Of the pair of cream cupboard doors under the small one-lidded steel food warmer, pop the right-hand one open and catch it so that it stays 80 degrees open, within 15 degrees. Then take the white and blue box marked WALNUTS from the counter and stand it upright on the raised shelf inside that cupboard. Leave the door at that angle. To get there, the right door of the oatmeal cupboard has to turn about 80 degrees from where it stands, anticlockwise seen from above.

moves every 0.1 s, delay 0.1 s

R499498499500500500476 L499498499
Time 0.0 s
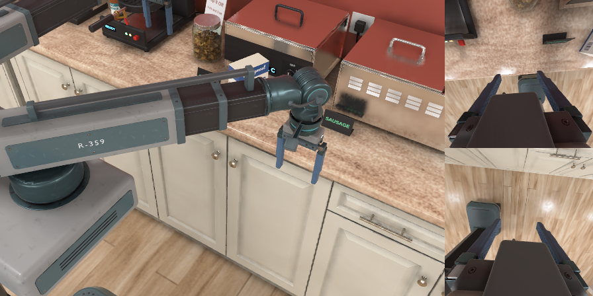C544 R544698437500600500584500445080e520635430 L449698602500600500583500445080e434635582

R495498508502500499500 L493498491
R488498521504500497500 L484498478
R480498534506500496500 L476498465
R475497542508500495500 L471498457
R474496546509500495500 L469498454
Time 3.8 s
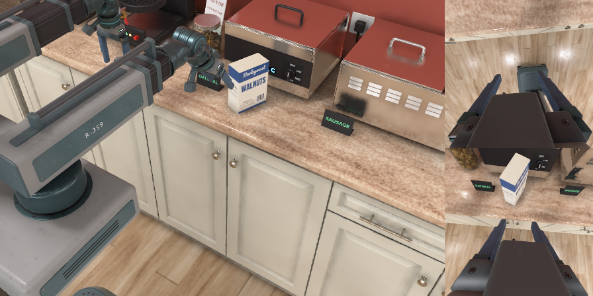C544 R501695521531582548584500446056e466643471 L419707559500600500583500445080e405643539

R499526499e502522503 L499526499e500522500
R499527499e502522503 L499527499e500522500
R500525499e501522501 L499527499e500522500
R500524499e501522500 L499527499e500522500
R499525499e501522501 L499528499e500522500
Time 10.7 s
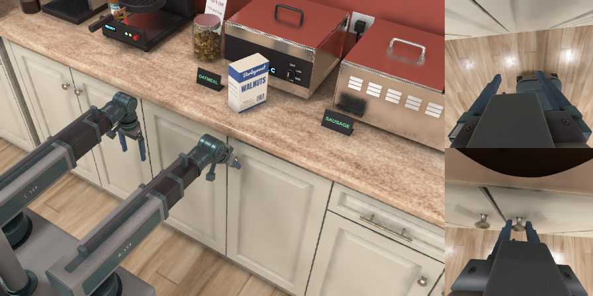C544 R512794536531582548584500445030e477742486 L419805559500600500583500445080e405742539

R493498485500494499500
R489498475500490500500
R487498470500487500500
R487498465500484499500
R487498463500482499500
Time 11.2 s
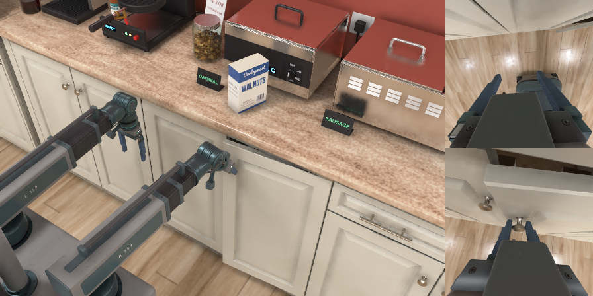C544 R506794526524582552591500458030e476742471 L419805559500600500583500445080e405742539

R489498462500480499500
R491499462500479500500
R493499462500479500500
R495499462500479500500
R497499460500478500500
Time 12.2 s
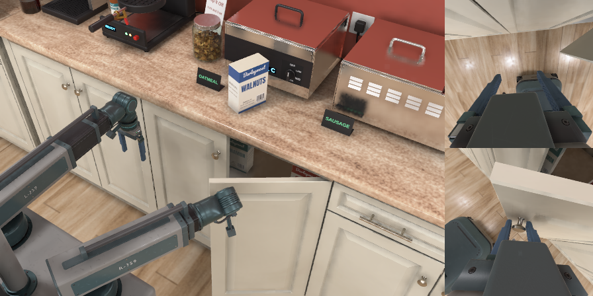C544 R499793485489582556598500519032e484742438 L419805559500600500583500445080e405742539

R514499451500477500500
R518499450500479500500
R522499450500483500500
R525499452500487500500
R529499454500491500500
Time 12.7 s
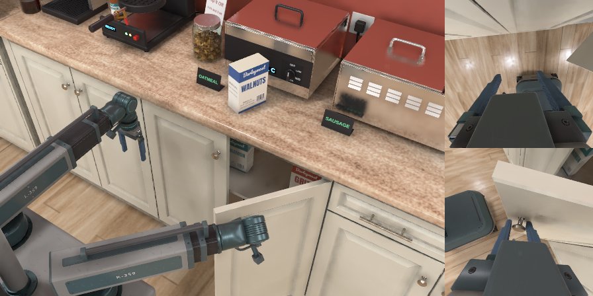C544 R505793458471582550586500551032e499742421 L419805559500600500583500445080e405742539

R533499454500494500500
R536499456500496500500
R537499460500497500500
R535499466500498499500
R532499472500500499500
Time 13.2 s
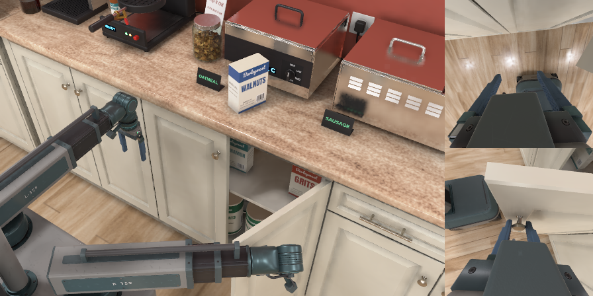C544 R521793434464582545578500562030e518742405 L419805559500600500583500445080e405742539

R527499479
R520499486500503500515
R511499493
hold
hold
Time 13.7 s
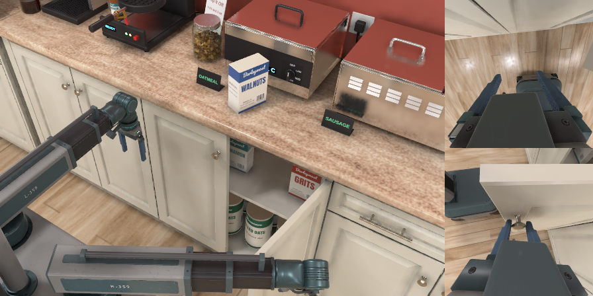C544 R532793423462582544576500565031e530742397 L419805559500600500583500445080e405742539

hold
hold
R500499499
R504499495
R508499490
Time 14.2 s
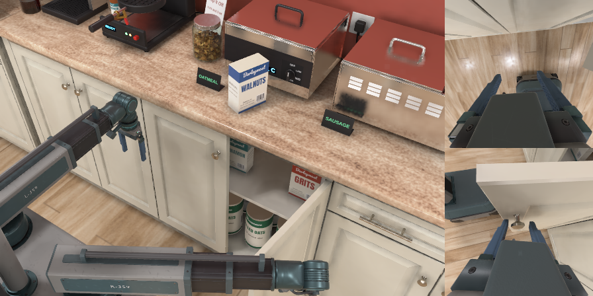C544 R533793423464582545578500563046e531742396 L419805559500600500583500445080e405742539

R509499488
R507499490
R504499494
hold
hold
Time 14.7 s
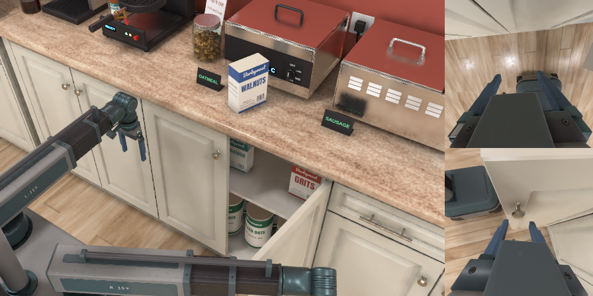C544 R537793419464582545578500563046e534742393 L419805559500600500583500445080e405742539

hold
R499498500 L499498500
R499494500e500495500 L499494500e500495500
R499488500e500490500 L499489500e500490500
R499483500e500484500 L500483499e500484499
R499478499e501481500 L500478499e500481499
R499473499e502478499 L499473500e500478500
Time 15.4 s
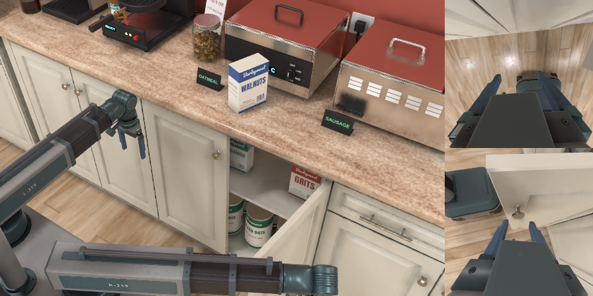C544 R536788419464582545578500563046e534736393 L419800559500600500583500445080e405736539

R499469500e503477497 L499469500e500477500
R500470500e503478498 L499469500e500478500
R500472500e501478500 L499470500e500478500
R499472500e501478500 L499469500e500478500
R499473500e500478500 L499470499e500478499
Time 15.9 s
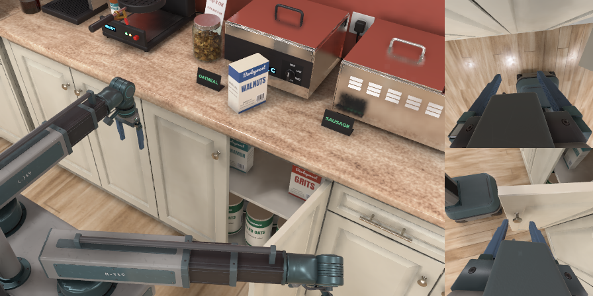C544 R537776419463581546578500563046e535726392 L419788559500600500583500445080e405726539

R499473499e500478500 L500470499e500478499
R499474499e500478500 L500471500e500478500
R499472500e501478500 L499470500e500478500
R499472500e501478500 L499470500e500478500
R499472500e501478500 L499470500e500478500
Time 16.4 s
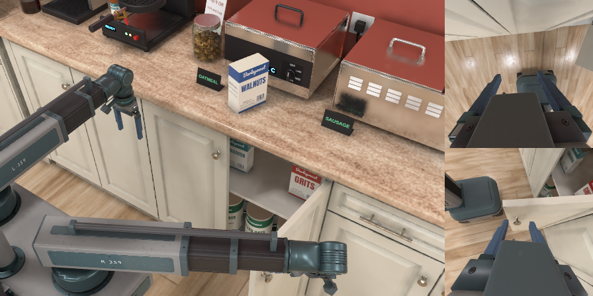C544 R536764419463581546578500563046e535713392 L419776559500600500583500445080e405713539

R499473500e501478500 L499470500e500478500
R499473500e501478500 L499470499e500478500
R499473499e501478500 L499470499e500478499
R499473499e501478500 L499471500e500478500
R499474500e500478500 L499472500e500478500
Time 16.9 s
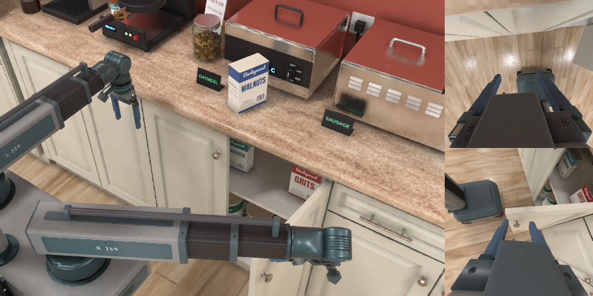C544 R536751419463581546578500563046e534701392 L419763559500600500583500445080e405701539

R499477500e499478502 L499475500e500478500
R499482500e498481503 L499480500e500481500
R499489500e499489501 L499488500e500489500
hold
hold
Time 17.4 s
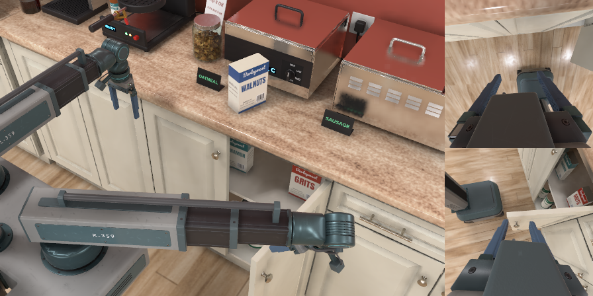C544 R536742419464582545578500563046e534690393 L419753559500600500583500445080e405690539

R499498502500500500534
R496496515501505501500
R492495531502510501500
R489493544503515502500
R488492551504517502500
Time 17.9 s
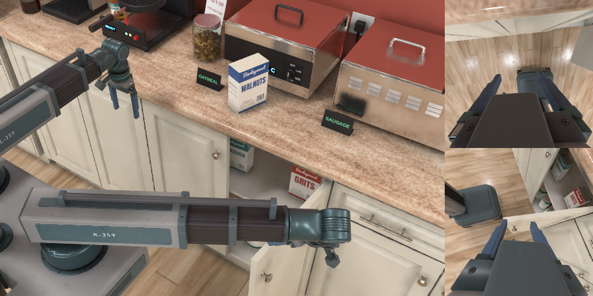C544 R535741428467580550584500555066e529690399 L419753559500600500583500445080e405690539

R488491553505518502500
R488491553505518502500
R488491553505518501500
R488491552505518501500
R488491551505518501500
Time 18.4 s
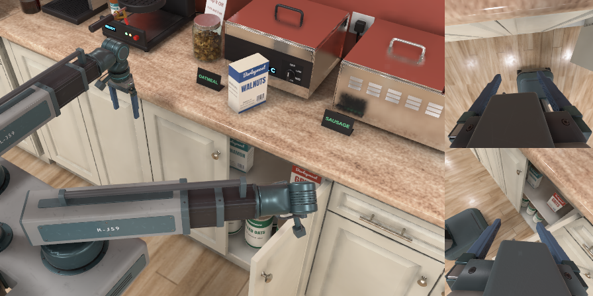C544 R530738454482575563596500528080e516690412 L419753559500600500583500445080e405690539

R488491552505518500500
R487490552505518500500
R487490551505518500500
R487490550505519499500
R486490549505519499500
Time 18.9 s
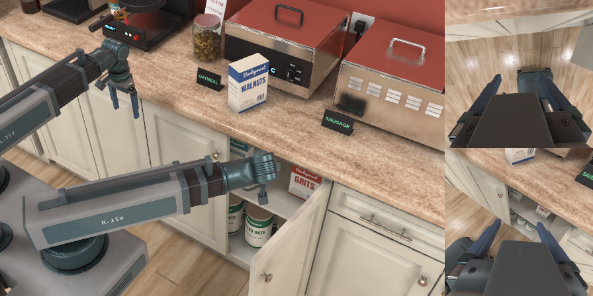C544 R524734482503569572600500495080e498690429 L419753559500600500583500445080e405690539

R485490549505518499500
R485490549505518498500
R485490548505518498500
R483490546505518498500
R482489546505518498500
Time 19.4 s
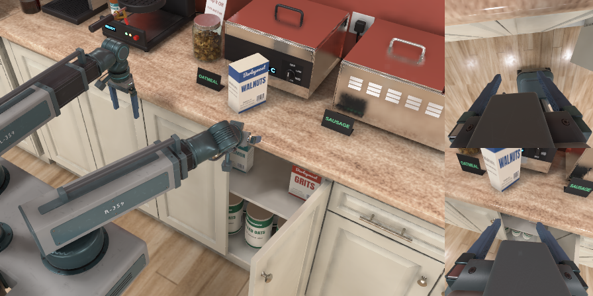C544 R516730511532562571591500459080e474690453 L419753559500600500583500445080e405690539

R481489545505518497500
R480489543504517497500 L500498499
R480490541504517498500
R480490540504518498500
R480490539504518497500
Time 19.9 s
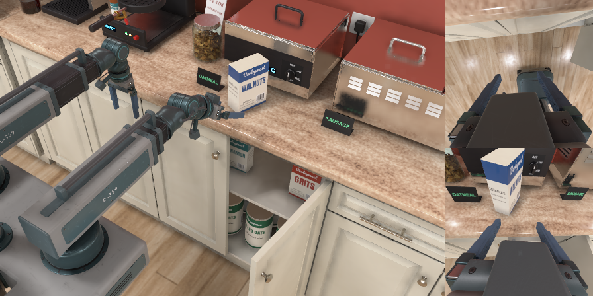C544 R507726533555556562575499434080e460690473 L419753559500600500583500445080e405690539

R482490533504515497500
R486491526503512497500
R492494513502507498500
R497497504501503499500
hold
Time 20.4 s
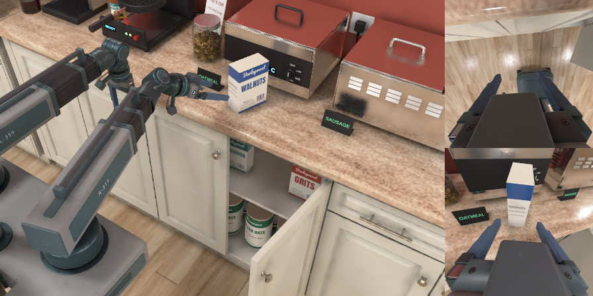C544 R499722549571550549557500418080e447690494 L419753559500600500583500445080e405690539

hold
R508499507
R517499516
R524499523
R527499524
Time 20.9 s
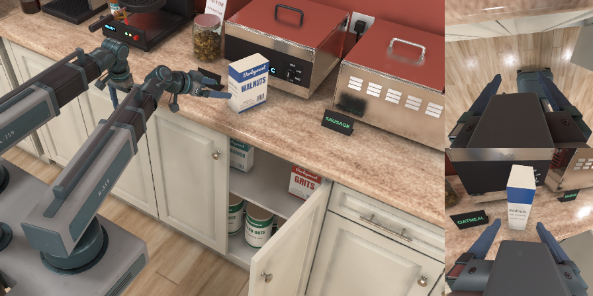C544 R502722553571550549557500418080e450690498 L419753559500600500583500445080e405690539

R530499524
R531498523
R530498521
R528498518
R522498514
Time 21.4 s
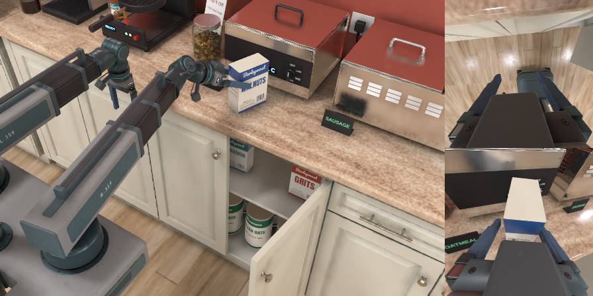C544 R520722566571550549557500417080e466690514 L419753559500600500583500445080e405690539

R516498510
R508498505
hold
hold
R499498499500500500477
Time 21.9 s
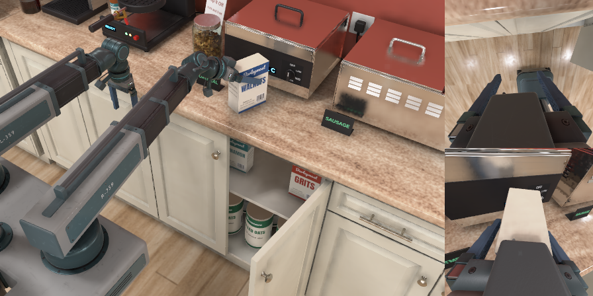C544 R526722570572550549557500418080e471690517 L419753559500600500583500445080e405690539

hold
hold
hold
hold
hold
hold
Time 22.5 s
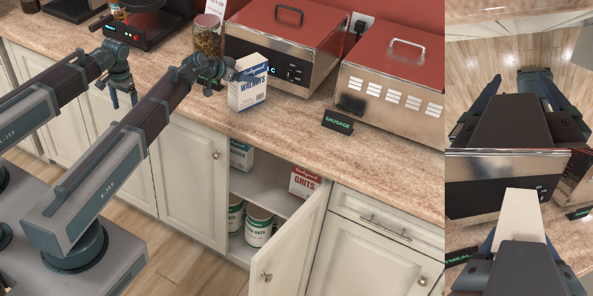C544 R526722570572550549557500418060e470690517 L419753559500600500583500445080e405690539

R499499500500500500496
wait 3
R500498500
R500494500e500496500 L499494499e500496500
R500487499e500489500 L499488499e500489500
R499483498e500485499 L499484499e500485500
R499486498e500488500 L499486499e500488500
R499492499 L500493499
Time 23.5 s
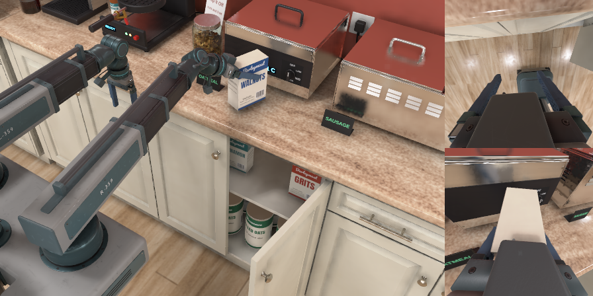C544 R526718570571550549557500418059e471687517 L419749559500600500583500445080e405687539

hold
hold
hold
R497497489501496500500
R495497478500492500500
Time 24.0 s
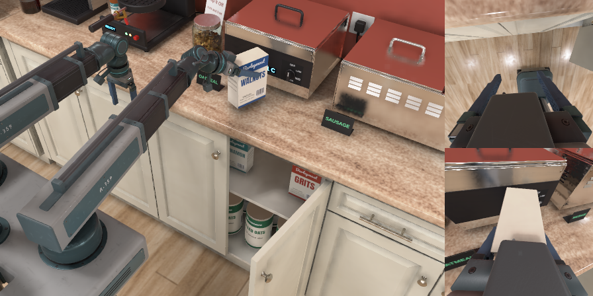C544 R526717570571550549557500418059e471685515 L419748559500600500583500445080e405685539

R493497465500488500500
R492498459500485500500
R491498456500483500500
R491498456500483500500
R491498456499483500500
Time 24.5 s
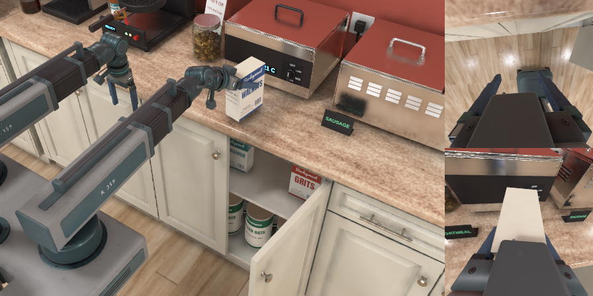C544 R522717553558550564574501433059e473685492 L419748559500600500583500445080e405685539

R491498456499483499500
R490498455500483499500
R490498456500483500500
R489498456500483500500
R489498455500483500500
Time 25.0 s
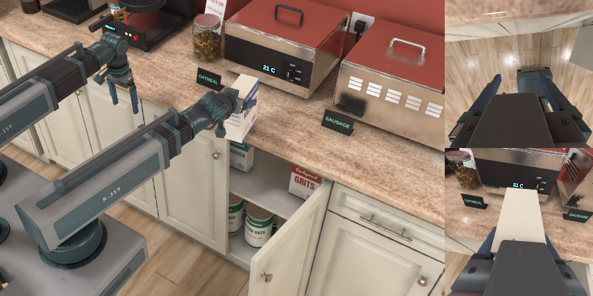C544 R517717527532550580593501462059e479685457 L419748559500600500583500445080e405685539

R489498456500483499500
R490498458500483499500
R491498463500485500500
R493498471500489500500
R495498484500494500500
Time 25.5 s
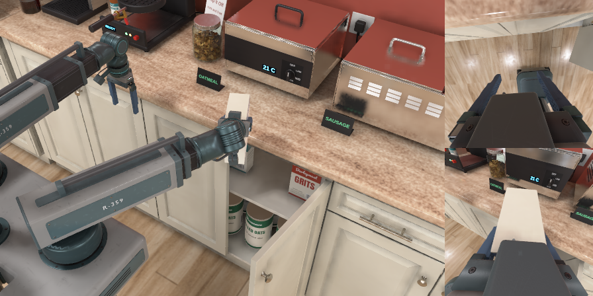C544 R512717507510550586599500489059e484685441 L419748559500600500583500445080e405685539

R497499494
hold
hold
hold
hold
hold
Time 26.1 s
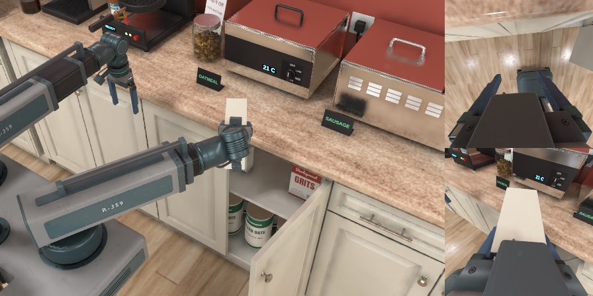C544 R511717503505550587600500494059e485685437 L419748559500600500583500445080e405685539

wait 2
R499499500
R499502500e500503500 L499502499e500503500
R499505499e500507500 L499506499e500507500
R499508498e500510499 L499509500e500510500
R499511499e500513500 L499511500e500513500
R499515499e500516500 L499515499e500516500
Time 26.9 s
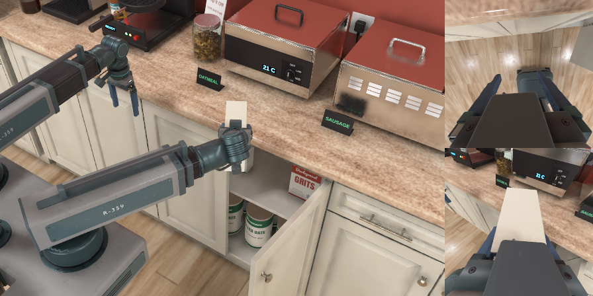C544 R511720503505550587600500494059e485688438 L419751559500600500583500445080e405688539

R499518499e500520500 L499518499e500520499
R499521499e501521500 L499521499e500521500
R499524499e501522501 L499524499e500522500
R499527499e501523502 L499527499e500523500
R499526499e501522501 L500527500e500522500
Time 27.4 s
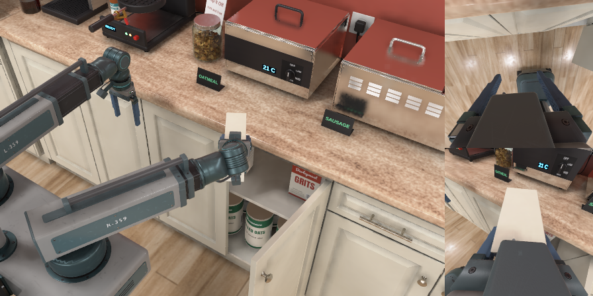C544 R511732503505551586600500494059e485698438 L419762559500600500583500445080e405698539

R499524499e501522501 L500528500e501522500
R499524499e501522500 L499528499e500522500
R499523499e501522500 L499527499e500522499
R500524499e501522500 L499528499e500522500
R500524499e501522500 L499528500e500522500
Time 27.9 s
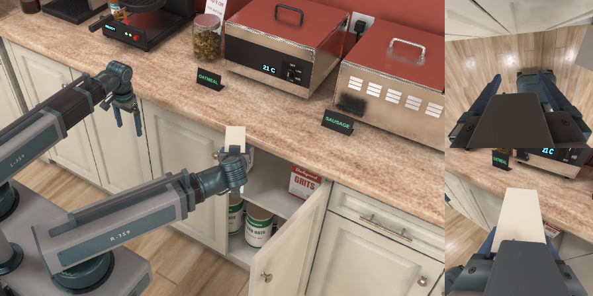C544 R511744504505551586600500494059e485711438 L419775559500600500583500445080e405711539

R499524499e500522500 L499528500e500522500
R499523499e500522500 L499528499e500522500
R499523499e500522500 L500528499e500522499
R499524499e500522500 L500528499e500522500
R499525499e500522500 L499528500e500522500
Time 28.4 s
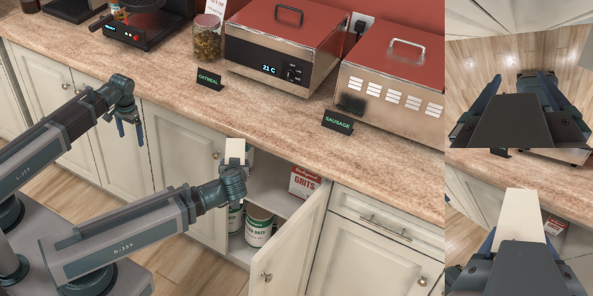C544 R511757504505551586600500494059e485723438 L419787559500600500583500445080e405723539

R499523499e500522500 L499527499e500522500
R499523499e500522500 L499528499e500522500
R499524499e501522500 L500528499e500522500
R500524499e501522500 L499528500e500522500
R500524499e501522500 L499528500e500522500
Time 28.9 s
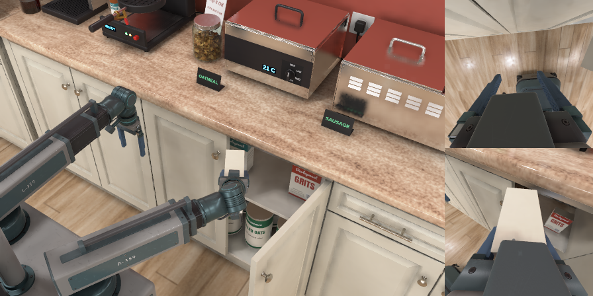C544 R511770504505552586600500494059e485736438 L419800559500600500583500445080e405736539

R499523499e500522499 L499527500e500522500
R499523499e500522500 L500527499e500522500
R499523499e500522500 L500527499e500522500
R499525499e500522500 L499528499e500522500
R499524499e500522500 L499528500e500522500
